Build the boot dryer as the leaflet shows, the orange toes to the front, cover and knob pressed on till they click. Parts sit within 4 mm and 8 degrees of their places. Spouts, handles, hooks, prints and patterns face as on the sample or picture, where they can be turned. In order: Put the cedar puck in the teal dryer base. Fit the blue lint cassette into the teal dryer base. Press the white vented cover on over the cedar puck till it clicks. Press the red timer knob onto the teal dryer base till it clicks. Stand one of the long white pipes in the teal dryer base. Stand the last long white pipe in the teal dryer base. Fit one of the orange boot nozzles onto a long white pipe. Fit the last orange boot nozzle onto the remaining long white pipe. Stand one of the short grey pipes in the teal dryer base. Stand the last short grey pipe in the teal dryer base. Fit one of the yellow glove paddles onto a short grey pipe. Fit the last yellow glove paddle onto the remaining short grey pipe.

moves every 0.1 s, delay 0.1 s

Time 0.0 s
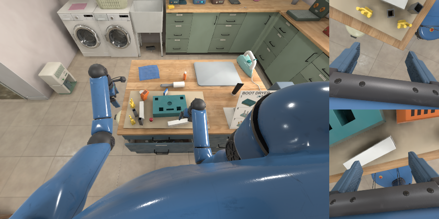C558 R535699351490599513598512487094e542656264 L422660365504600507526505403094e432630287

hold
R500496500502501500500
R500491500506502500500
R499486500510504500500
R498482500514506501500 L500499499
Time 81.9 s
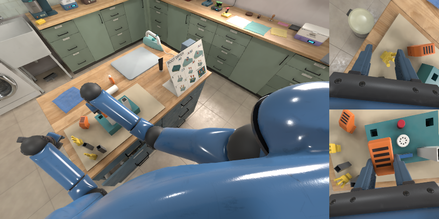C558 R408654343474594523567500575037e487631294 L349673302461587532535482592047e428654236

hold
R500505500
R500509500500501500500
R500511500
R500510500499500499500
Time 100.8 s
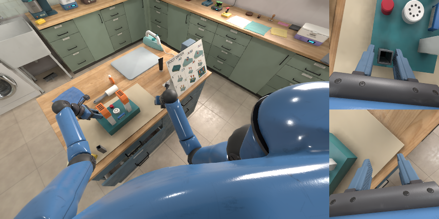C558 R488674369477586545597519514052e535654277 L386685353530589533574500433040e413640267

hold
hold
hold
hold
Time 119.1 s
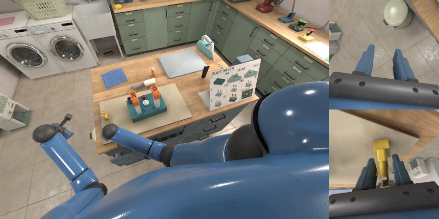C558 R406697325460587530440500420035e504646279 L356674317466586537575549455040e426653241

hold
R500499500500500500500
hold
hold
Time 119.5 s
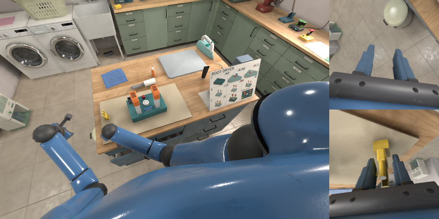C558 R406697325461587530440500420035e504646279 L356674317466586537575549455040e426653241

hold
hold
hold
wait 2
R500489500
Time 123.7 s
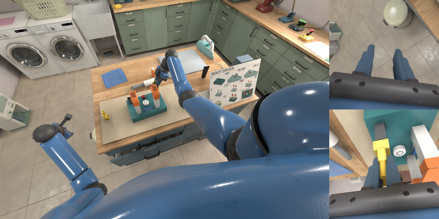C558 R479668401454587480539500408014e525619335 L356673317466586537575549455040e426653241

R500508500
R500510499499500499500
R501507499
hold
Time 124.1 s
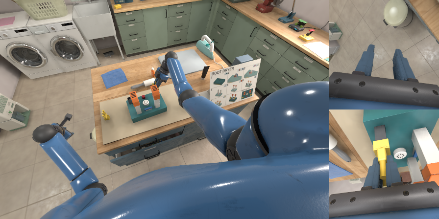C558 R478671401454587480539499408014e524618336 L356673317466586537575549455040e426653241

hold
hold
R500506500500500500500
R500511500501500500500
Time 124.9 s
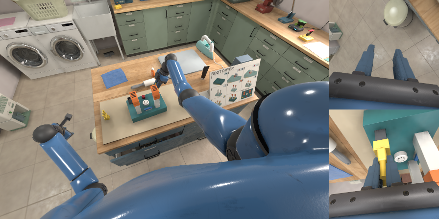C558 R478674402454587481539500408014e524618337 L356673317466586537575549455040e426653242

R500500500
hold
hold
hold
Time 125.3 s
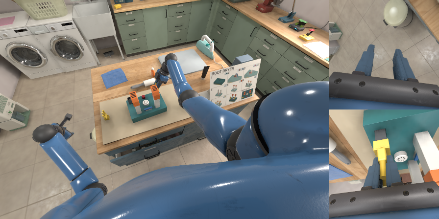C558 R478674401454587480539500408019e525619335 L356674317466586537575549455040e426653241

hold
hold
hold
R509495504 L505492504500498498495
R519490508 L510485508500496496500
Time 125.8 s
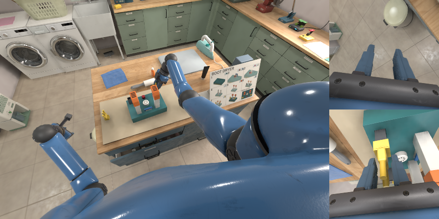C558 R478674401454587480539500408031e525619335 L356673317466586537575549455040e426653241

R529485510502501499500 L518486515501492493500
R534485510505501498500 L524492521502489489500
R528492502509502497500 L526496524502488487500
R518499492513504495500 L526499525503487487500
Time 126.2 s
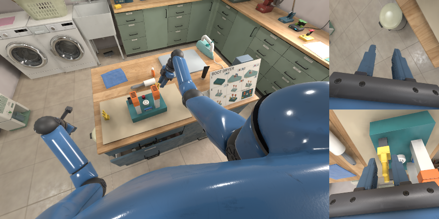C558 R490668405456588484538503408031e530619336 L363668323471589535584541465035e424651247

R512504485515505493500 L526501524505487488500
R509505483516505493500 L525502523506487489500
R507505483515506493500 L524504523506487489500
R507506484515506493500 L524504524506487489500
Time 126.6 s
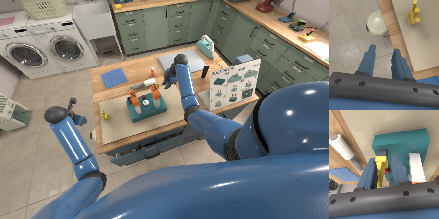C558 R497669400463593507533520408031e532636320 L374669334481592536595526485035e424649252

R509506485515506493500 L524505525507487490500
R509506485514507493500 L522507525508486491500
R510506486513508493500 L521510523508486491500
R511505487513507494500 L518512521508488492500
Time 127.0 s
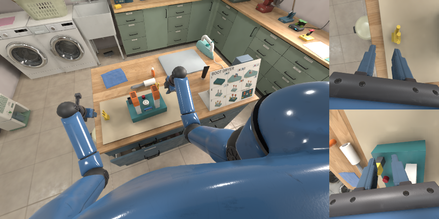C558 R500672393475592532527538411031e533647302 L385671346487590542599511508035e426649255

R511503488510506496500 L512514516506491494500
R510503491506504497500 L508514512504494497500
R506502495503502498500 L504508507
hold
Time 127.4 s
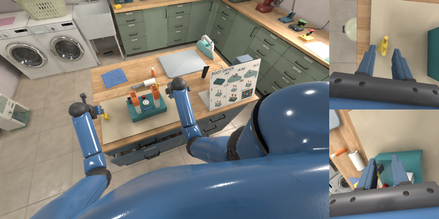C558 R505673388485587547522549416031e535652290 L391677354488587548597500523035e428649255

L499500500
hold
hold
hold
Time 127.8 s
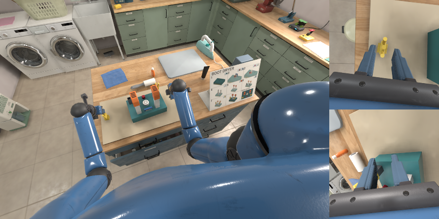C558 R506674388486587548522550416031e535652288 L391678354488587548597501523035e428649255

hold
hold
hold
L499508502
L499517504501500499500
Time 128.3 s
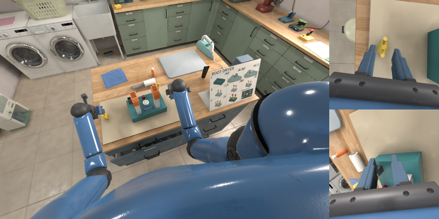C558 R506674388486587548522550416031e535652288 L391678354488587548597501523035e428649255

L499525507
L499530508
L499528507
L499523506
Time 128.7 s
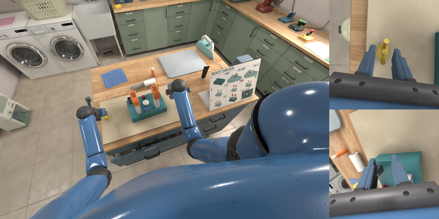C558 R506674388486587548522550416031e535652289 L390690357489587549597499523035e428649255

L499517504
L500511502
L500505501
hold
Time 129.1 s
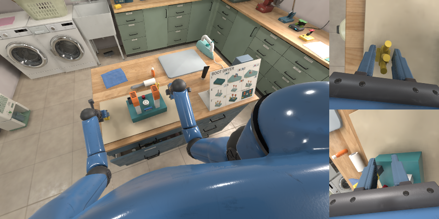C558 R506674388486587548522550416031e535652288 L390697359489587549597499523035e428649256

hold
L500499500500500500465
hold
hold
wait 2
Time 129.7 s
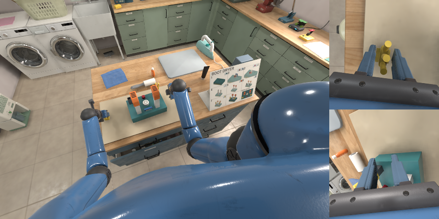C558 R506674388486587548522550416031e535652288 L390697359489587549597499523032e428649257

hold
hold
L500500500
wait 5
L500501501
hold
hold
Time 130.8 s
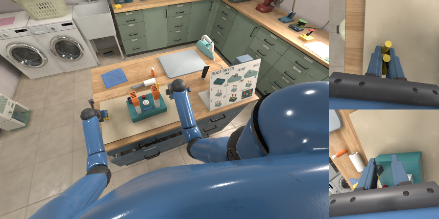C558 R506674388486587548522550416031e535652289 L390697359489587549597500523014e428648257

hold
L501490501500501500500
L503478502500504500500
L510466505500516500500
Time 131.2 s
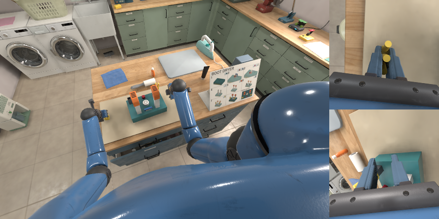C558 R506674388486587548522550416031e535652288 L390696359489587549598500522014e428648257

L518459509500527500500
L527459515500533500500
L535464519500536500500
L540469521500537500500
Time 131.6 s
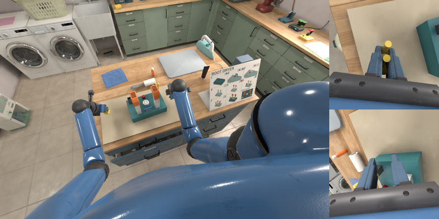C558 R506673388486587548522550416031e535652289 L397679363506586550599500487014e425646263

L542473522500536500500
L543478522500536499500
L544482522500536499500
L544486522501534500500
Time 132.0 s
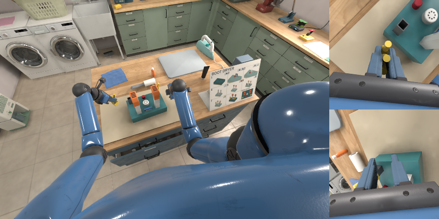C558 R506674388486587548522550416031e535652288 L416667373532586539577500436014e423636277

L541492521501531500500
L530502515500521500500
L517509508500510500500
L506508503500504500500
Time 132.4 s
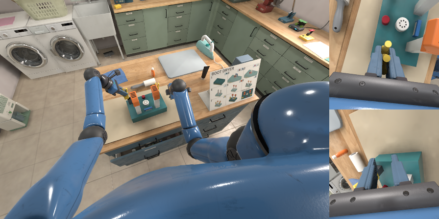C558 R505674388486587548522550416031e535652288 L433664382546586521542500409014e425623292

hold
L499500499
hold
hold
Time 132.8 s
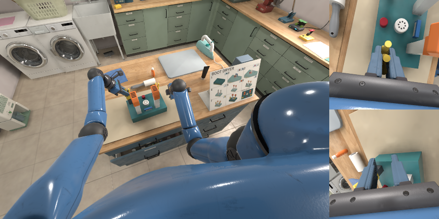C558 R506674388486587548522550416031e535652289 L435667383547586519538500408014e426622294

L500502499
L500505499501500499500
L500506499
L500506499
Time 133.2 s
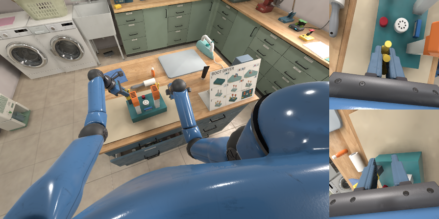C558 R505674388486587548522550416031e535652288 L434668382547586520538500408014e425622293

L500508499
L500509499499500501500
L500507499
hold
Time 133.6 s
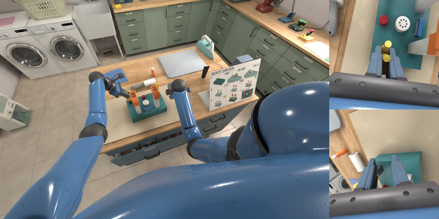C558 R506673388486587548522550416031e535652289 L435671383547586520538501408014e425623293

L500503499
hold
hold
L501506500
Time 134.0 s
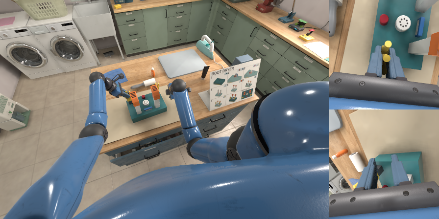C558 R506674388486587548522550416031e535652289 L435671383547586520538501408014e425622293

L501511500
L501513500499499501500
L500512499498499501500
L500507499499500500500
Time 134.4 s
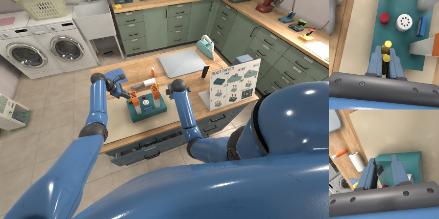C558 R505673388486587548522550416031e535652289 L435674383546586520539500408014e425622294

L500502499500500500517
L500501500
hold
hold
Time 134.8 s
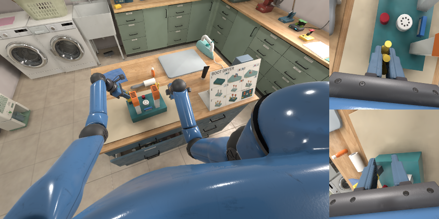C558 R506674388486587548522550416031e535652288 L435674383546586520539500408019e426622293

hold
hold
hold
hold
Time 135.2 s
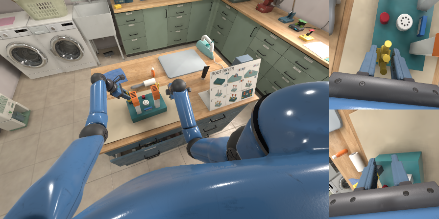C558 R505673388486587548522550416031e535652289 L435674383546586520539500408031e426622293

L500500500
hold
hold
L493496497
L485491493
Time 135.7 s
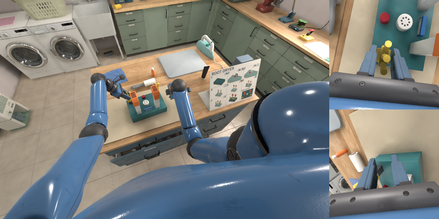C558 R506674388486587548522550416031e535652288 L434674382546586520539500408031e426622293

L476486489
L471482485500500500539
L480478478
L495475470
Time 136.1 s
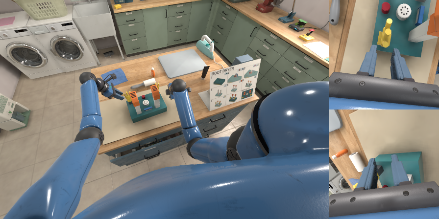C558 R506674388486587548522550416031e535652288 L424667377546586520539500408031e422624290

L506476467
L511481467
L507487473
L501493481
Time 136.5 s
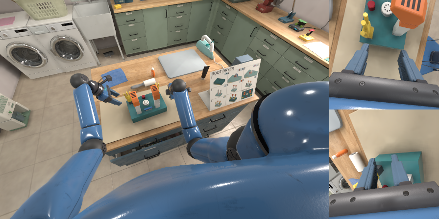C558 R505674388486587548522550416031e535652289 L426658363546586520539501408068e423633281

L499497490
hold
hold
hold
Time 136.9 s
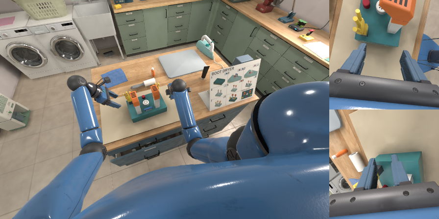C558 R506674388486587548522550416031e535652288 L426656359546586520539500408070e423636278

L501500500
hold
hold
hold
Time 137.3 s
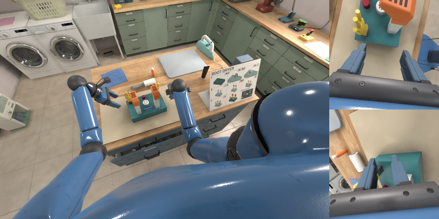C558 R505674388486587548522550416031e535652289 L426656359546586520539500408070e423636278

hold
hold
hold
hold
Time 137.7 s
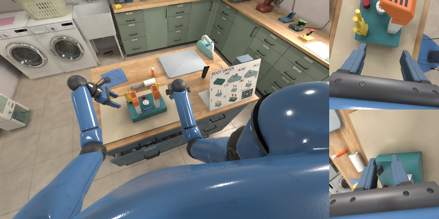C558 R506674388486587548522550416031e535652288 L426657359546586520539500408070e423636278

hold
hold
hold
hold
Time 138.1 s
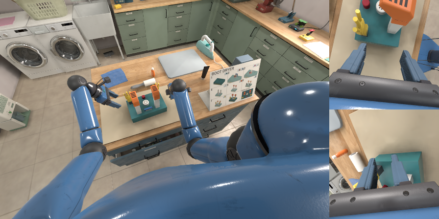C558 R506674388486587548522550416031e535652288 L426657359546586520539500408070e423636278

done
